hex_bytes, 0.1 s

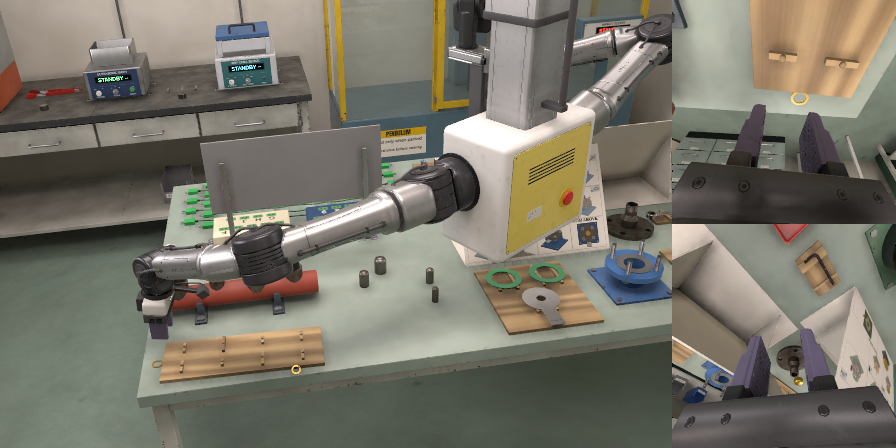R 514 735 1839, 0 100 0, 35 0 94, 34. L -463 957 1223, -10 99 0, 2 0 -100, 37. Base. Camera 1045, -3 50 87, 100 6 0

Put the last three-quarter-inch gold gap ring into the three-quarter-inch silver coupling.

800800800800800800A457B08558587EC7F57999AA800800800
